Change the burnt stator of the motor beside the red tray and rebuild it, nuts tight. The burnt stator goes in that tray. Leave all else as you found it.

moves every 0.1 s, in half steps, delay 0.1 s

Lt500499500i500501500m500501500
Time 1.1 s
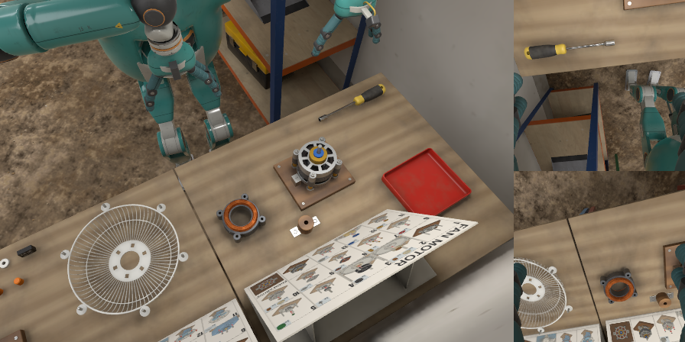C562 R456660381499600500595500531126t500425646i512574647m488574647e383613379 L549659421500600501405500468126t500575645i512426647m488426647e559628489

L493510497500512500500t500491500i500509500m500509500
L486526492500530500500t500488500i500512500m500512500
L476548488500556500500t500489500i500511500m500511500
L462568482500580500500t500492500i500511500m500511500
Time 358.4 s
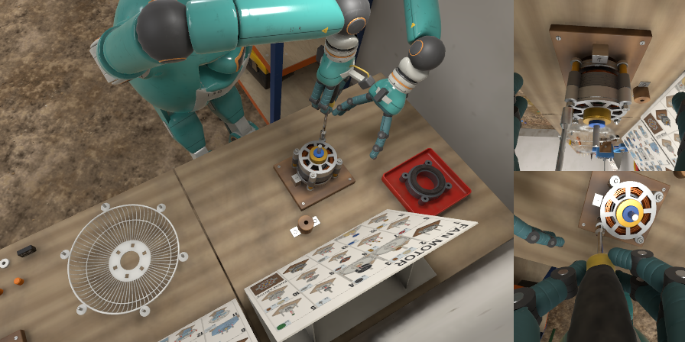C562 R536667382500600500441500419015t500483645i512515646m488516646e464602362 L558695383450582472549500413126t500575646i512426647m488426647e584639473

R499498496498380500500
R500500498498380500500
R500500498500380500500e505524485
R501500496500380500500
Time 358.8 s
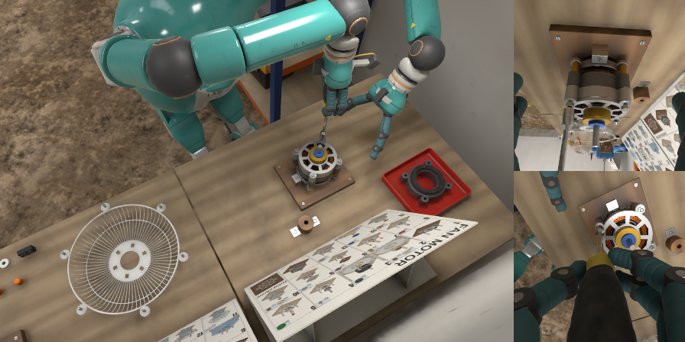C562 R536667381500600500524500403015t500483645i512515646m488516646e466611355 L558695383450582472549500413126t500575646i512426647m488426647e584639473

R502500498500380500500
R502500498500382500500e505514493
R504500497500384500500
R502498500498384500500e507516495
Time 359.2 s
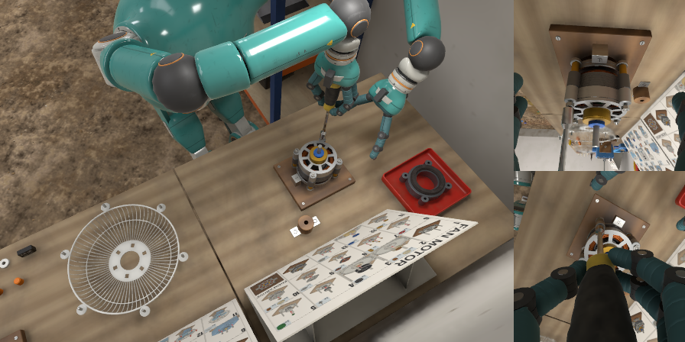C562 R536667380500600500595500467015t500483645i512515646m488516646e468616352 L558695382450582472549500413126t500575646i512426647m488426647e584640473

R502500502498382500500
R504498499500380500500e507518495
R504502499500380500500
R502500502500380500500e507520495
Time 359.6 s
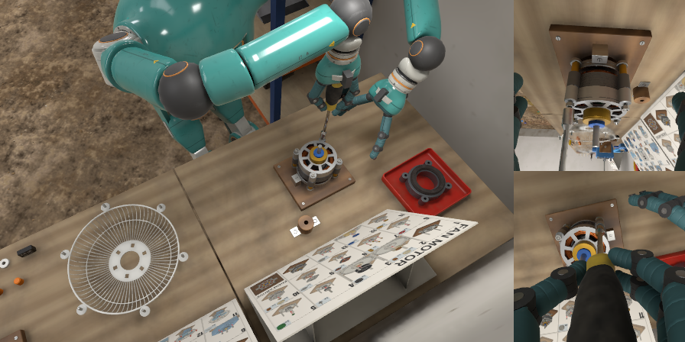C562 R537667380500600500585500552015t500483645i512515646m488516646e469621351 L558695382450582472549500413126t500575646i512426647m488426647e584639473

R502500502500380500500
R502498502498380500500e508516499
R501500504498380500500
R501500504500380500500e504514497
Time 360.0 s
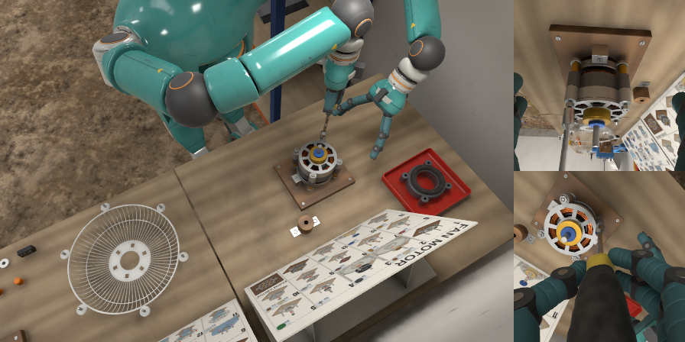C562 R538667380500600500523500597015t500483645i512515646m488516646e471624350 L558695382450582472549500413126t500575646i512426647m488426647e584639473

R501500504500380500500
R498500502500380500500
R498500502500382500500e500500500
R498500502500398500500e494488501
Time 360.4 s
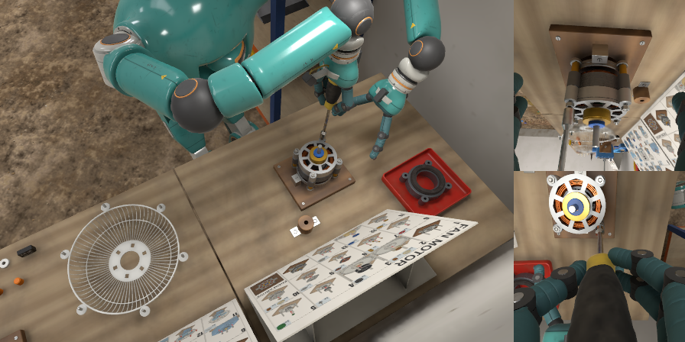C562 R538667381500600500439500579015t500483645i512515646m488516646e473628350 L558695382450582472549500413126t500575646i512426647m488426647e584640473

R498496502500418498500
R498500500500444498500
R500500500500464500500
R500500500500482500500
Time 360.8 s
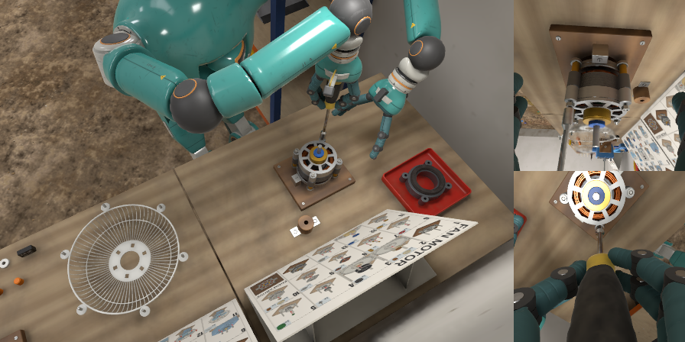C562 R537667381500600500404500528015t500483645i512515646m488516646e472628349 L558695383450582472549500413126t500575646i512426647m488426647e584639473

R500500502500494500500
hold
hold
hold
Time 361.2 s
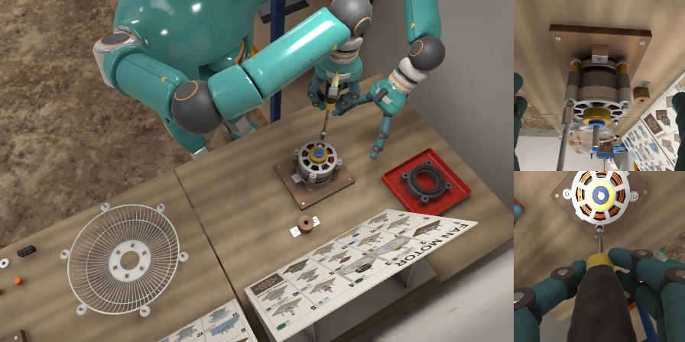C562 R537667382500600501402500520015t500483645i512515646m488516646e472628350 L558695382450582472549500413126t500575646i512426647m488426647e584639473

R500502500
R500504500
R500506500
R500508500
hold
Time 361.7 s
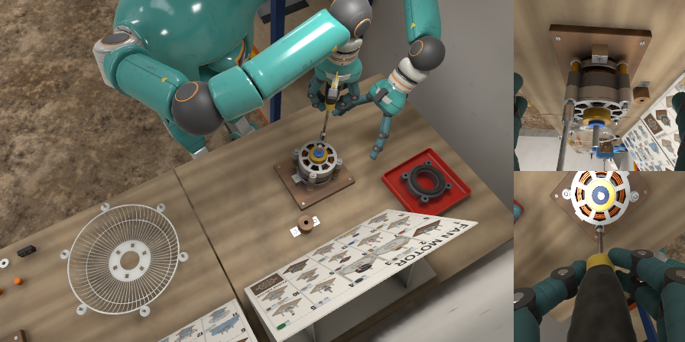C562 R537668382500600500402500520015t500483645i512515646m488516646e472629349 L558695382450582472549500413126t500575646i512426647m488426647e584639473

R500502500
R500500500500498500500
hold
hold
